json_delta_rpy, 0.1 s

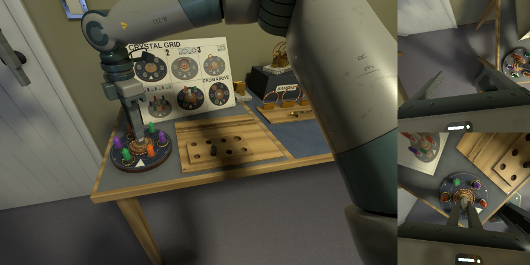R 557 81 67, 0 0 -100, -87 -49 0, 20. L 639 405 214, 0 0 -100, 0 -100 0, 128. Base. Head -12 38. Camera 139 -17 369, 77 -17 -62, -21 -98 0

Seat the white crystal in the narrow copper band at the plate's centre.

{"right": {"grip": 0.25}}
